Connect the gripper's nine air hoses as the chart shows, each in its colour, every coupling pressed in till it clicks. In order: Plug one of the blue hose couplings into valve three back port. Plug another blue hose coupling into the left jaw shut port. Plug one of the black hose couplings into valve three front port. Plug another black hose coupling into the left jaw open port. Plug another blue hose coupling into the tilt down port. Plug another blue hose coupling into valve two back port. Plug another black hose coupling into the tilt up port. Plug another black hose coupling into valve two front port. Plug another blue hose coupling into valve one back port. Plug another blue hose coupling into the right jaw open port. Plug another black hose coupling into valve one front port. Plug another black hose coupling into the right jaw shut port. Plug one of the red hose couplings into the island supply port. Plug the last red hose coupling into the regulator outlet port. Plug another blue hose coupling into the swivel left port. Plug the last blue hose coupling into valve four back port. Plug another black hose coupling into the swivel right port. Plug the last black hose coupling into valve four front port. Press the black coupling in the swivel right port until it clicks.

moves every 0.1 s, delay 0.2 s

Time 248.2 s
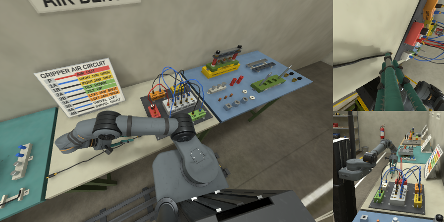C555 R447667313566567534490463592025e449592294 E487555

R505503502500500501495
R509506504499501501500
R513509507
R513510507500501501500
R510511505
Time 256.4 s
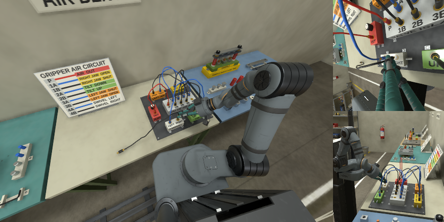C555 R523652343428569512547535581012e576550304 E487555

R499502502496500494500
R499502502497500494500
R500502501498500497500
R500503501
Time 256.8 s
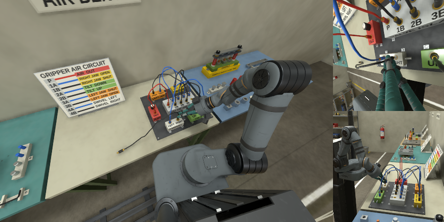C555 R523652343432573509549536579011e574549305 E487555

R500505500
R500506500
R500507499
R500508500
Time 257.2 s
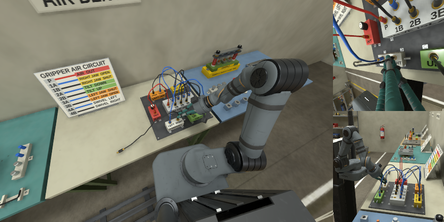C555 R523654344434575507550537578012e574549306 E487555

R500507500
hold
hold
hold
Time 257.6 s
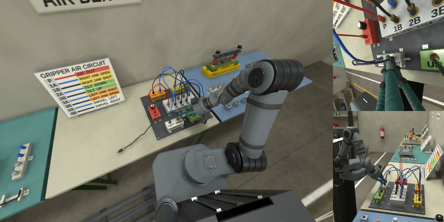C555 R523656344433574508550537578012e574550308 E487555

R500506500
R499510500
R499513500
R499515500
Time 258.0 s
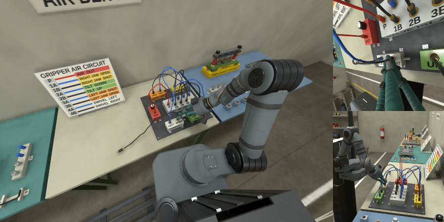C555 R523656344433574508550537578012e574551308 E487555

R498513500
R498511500
R499507500
R499503500499499497500
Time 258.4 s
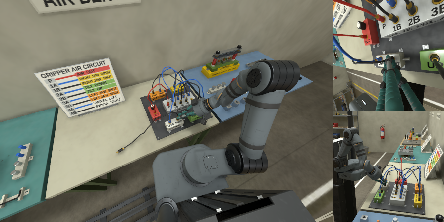C555 R523657344432573509550537578012e574552310 E487555

hold
R499502500
hold
hold
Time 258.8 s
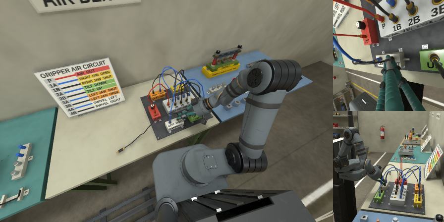C555 R523657344433574508550537578012e574551309 E487555

R499501500
R499499500500500500500
R499498500
R499497500
hold
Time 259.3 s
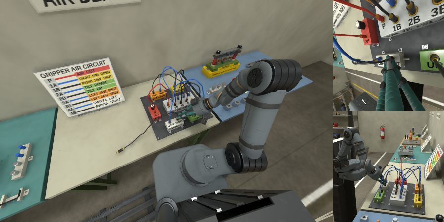C555 R523657343434574508550537578012e574551309 E487555

hold
hold
hold
R500497500500500501513
hold
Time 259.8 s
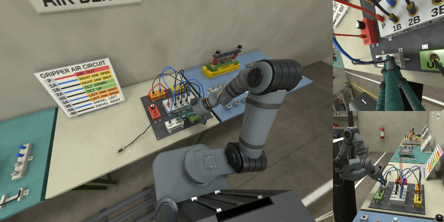C555 R523657343434575507550536578011e573551308 E487555

hold
hold
hold
hold
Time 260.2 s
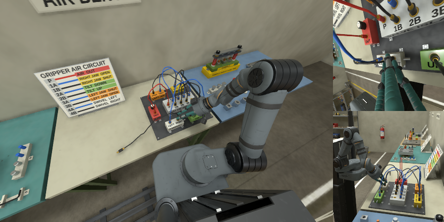C555 R523656344434574508550537578025e574550308 E487555

R503498499499501500500
R508492499497503499500
R515483499494506498500
R521475498491508498500
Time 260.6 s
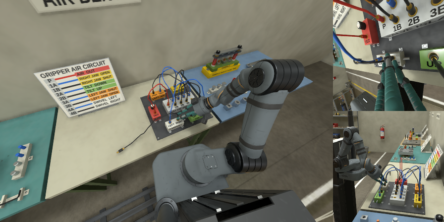C555 R524655343434575507551538577025e574550308 E487555

R519472494488510497500
R511471490485512496500
R497472485483513495500
R482475480480514494500
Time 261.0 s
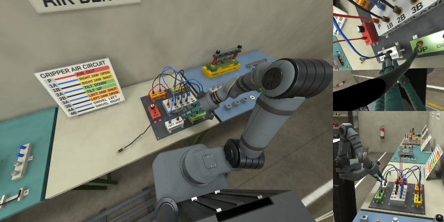C555 R531645341437578505562546564025e576545299 E487555

R473476476479514493500
R469477475478514494500
R468479475478514494500
R466484476478514494500
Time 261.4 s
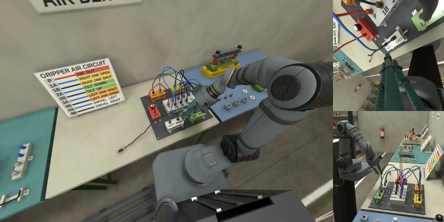C555 R524634332445583494577554534025e572541289 E487555

R464490478479515495500
R462496479480516495500
R460501481481517495500
R459506483481518494500
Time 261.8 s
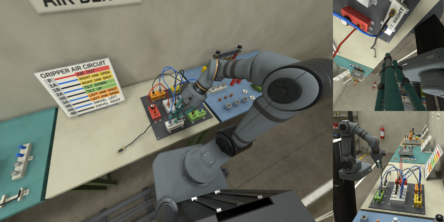C555 R510628322450584479586551498025e569540289 E487555

R458511484481519494500
R458515486482519495500
R458518487483519495500
R457520488483519494500
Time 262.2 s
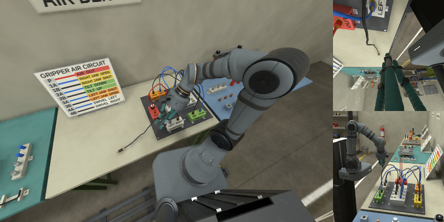C555 R492631315451581468585537463025e561540298 E487555

R457523489483520494500e465510523
R457525490484520494500
R457526490484520494500
R456526491484520493500
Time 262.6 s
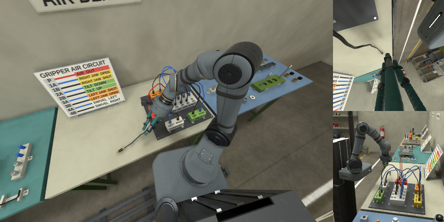C555 R473640309449577461573514433025e546542310 E487555

R456527492485520493500
R457527491485520494500
R463529492485520494500
R471531494486518495500
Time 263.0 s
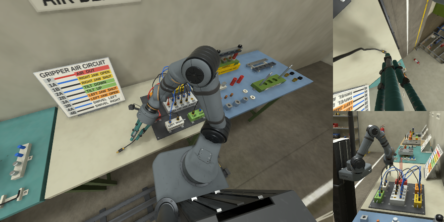C555 R456649305447573457554491417025e527549318 E487555

R480530497488515496500
R490525500491511497500
R497517501494508499500
R500508502498504500500e506512497
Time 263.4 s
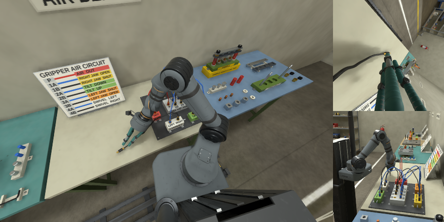C555 R442663302442568455529466411025e511560323 E487555

Re509505495
hold
hold
hold
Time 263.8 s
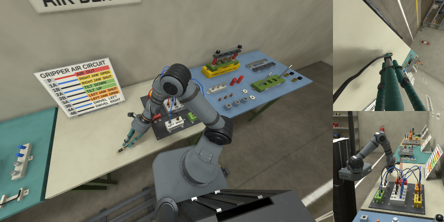C555 R441667303440567456524463410025e510566324 E487555

hold
hold
R495502497500500500496
R489505494
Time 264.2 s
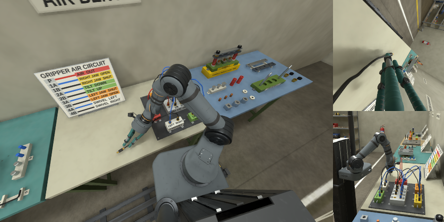C555 R442668303440567456524463410025e510566323 E487555

R485507492500501500500
R485509491
R489510493
R493509495
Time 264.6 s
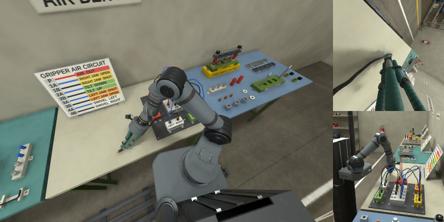C555 R437670300440567456524463410021e507568322 E487555

R496507498
R498505499
hold
hold
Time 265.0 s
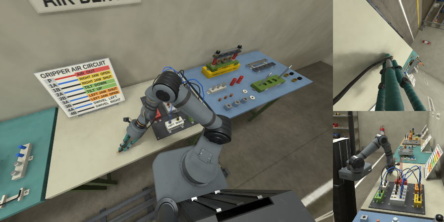C555 R434674298440567456524463410021e503571321 E487555

R500501500500500500479
hold
hold
hold
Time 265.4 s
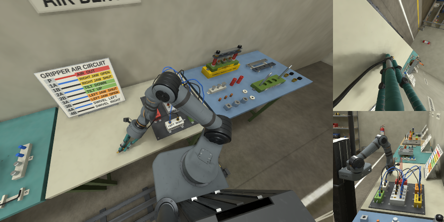C555 R434674298440567456524463410016e503572321 E487555

hold
hold
hold
hold
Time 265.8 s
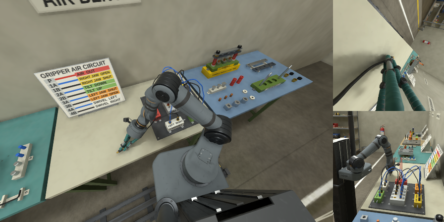C555 R434674298440567456524463410012e503572321 E487555

R503493502503497500500
R507485505507494500500
R512477507511490501500
R519472507513486502500
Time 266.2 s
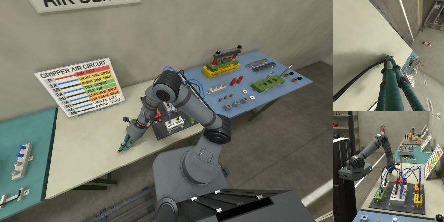C555 R435672299441568457526466410012e503571321 E487555

R529469504512483504500
R539471500508482505500
R546473496505482505500
R548474495504482505500
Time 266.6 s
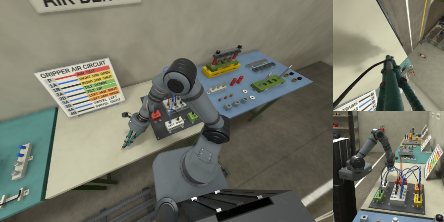C555 R445660301446573458546484413011e513558319 E487555

R549475494504481505500
R549476494503480505500
R549475494503480505500
R549475495503480505500
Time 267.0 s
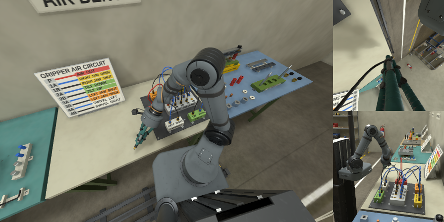C555 R466649299452572451568495427011e530549316 E487555

R549475494503480504500
R549475494503480504500
R549476494503480505500
R549476494503480505500
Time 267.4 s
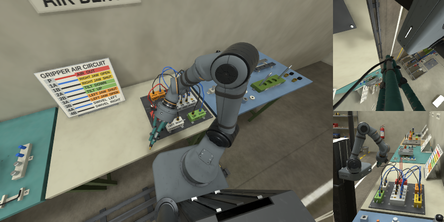C555 R487638296461572443586506449012e545544311 E487555

R550475496504480505500
R550476498504481505500
R550477502505481505500
R550478506507482505500
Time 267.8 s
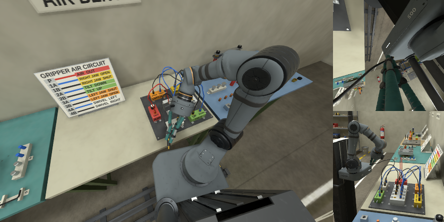C555 R508627294470574440595517475012e559541301 E487555

R549480512508484505500
R548482517510485505500
R546485524512487505500
R544487529513488506500
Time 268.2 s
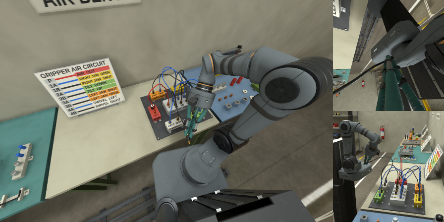C555 R529618298477579443596528500012e568540290 E487555

R542490535514490506500
R539493540516493507500
R534496543518495508500
R531497546519497508500
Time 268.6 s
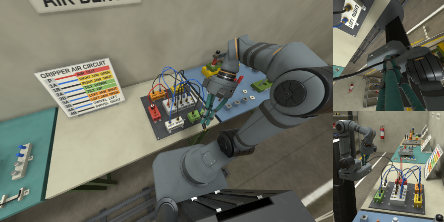C555 R546613309477587456592535519012e571540285 E487555

R529499548520498508500
R527500550520499508500
R526500551520500509500
R526500551520500509500
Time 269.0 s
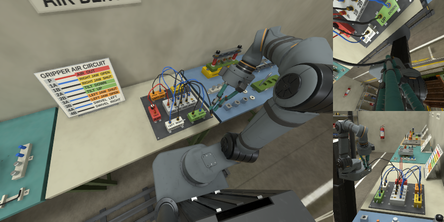C555 R561612331465592482585539536012e574541287 E487555

R527500550521500509500
R526500550521501509500e523509512
R524501550520501509500e525512514
R521503548518500508500
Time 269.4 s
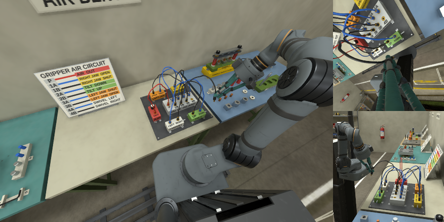C555 R572612353453588507579539547012e581542293 E487555

R512510541515501506500
R500518533511501504500
R489524523507501502500
R481528518504500501500
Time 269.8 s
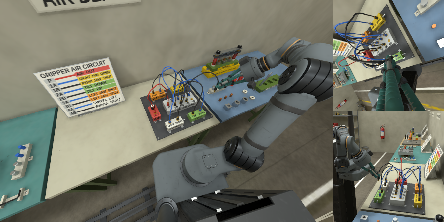C555 R578615371444579526575536556012e590548301 E487555

R478531515
R477532513
R476532511
R476532511501500500500
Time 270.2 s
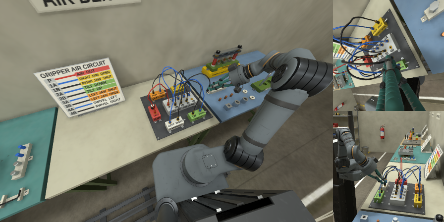C555 R572625378442576529574534558012e591550307 E487555

R476532512
R477531512
R479528511
R482524508
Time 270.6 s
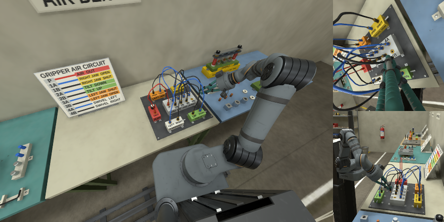C555 R561641384442576529574534558012e588553314 E487555

R488516505
R493509503
R497504501
hold
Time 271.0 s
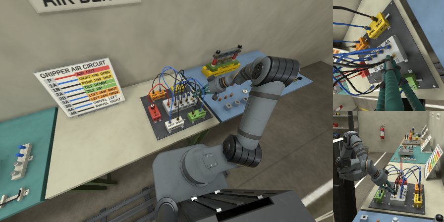C555 R555649387442576530574534558012e586556320 E487555

hold
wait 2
R499500500500500499500
R498501500500500497500
R498503500
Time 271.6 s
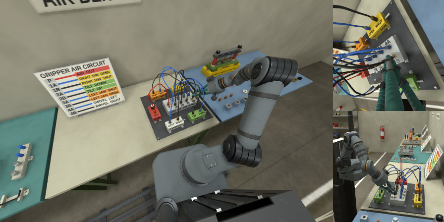C555 R554650387442576530574534558012e586557321 E487555

R499505500
R500506500
R500507499
R500507499
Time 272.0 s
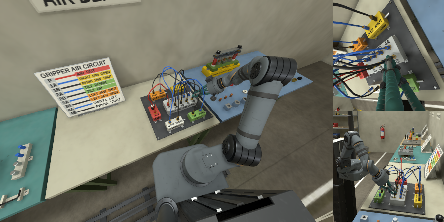C555 R553651387444578530575532558012e585556321 E487555

R500507500
R500506500
hold
hold
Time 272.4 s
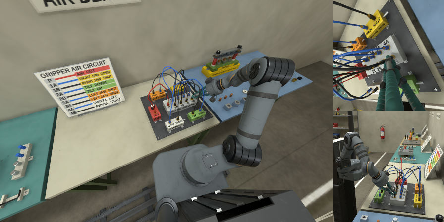C555 R553654387444577530575532558012e585558322 E487555

hold
R500505500
R499508500
R499511501
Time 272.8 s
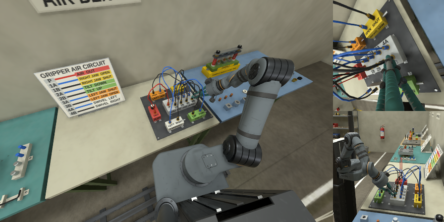C555 R553654387444577530575532558011e585558323 E487555

R499514501
hold
hold
R500505500
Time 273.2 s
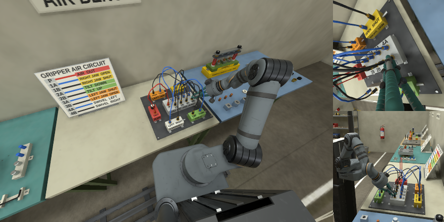C555 R553655388443576531575532558011e586559324 E487555

R500501499499499499500
R501499499
R501497499
hold
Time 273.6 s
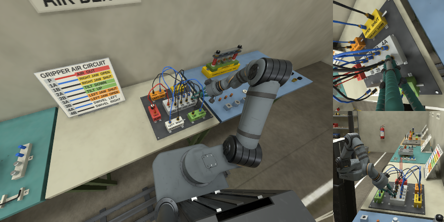C555 R553656388444577530575532558011e585559324 E487555

hold
hold
R500497499500500501513
hold
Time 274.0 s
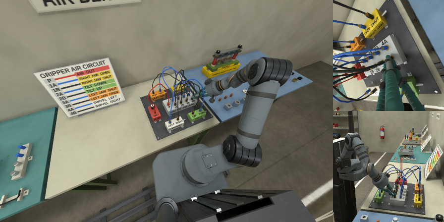C555 R553656387444577530575532558011e585559323 E487555

R501499499
hold
hold
hold
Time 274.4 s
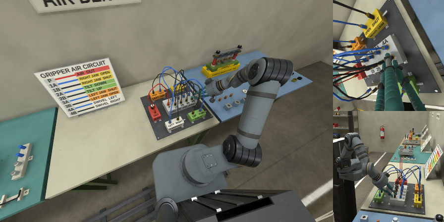C555 R553655387443577530574532558025e585558323 E487555

R502497499
R505493497
R510486495
R515480492
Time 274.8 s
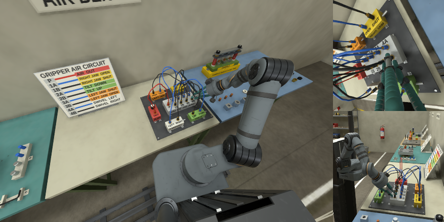C555 R554654387443577530574532558025e586558323 E487555

R519476491
R519474490500499500500
R519474490
R519474490500499501500
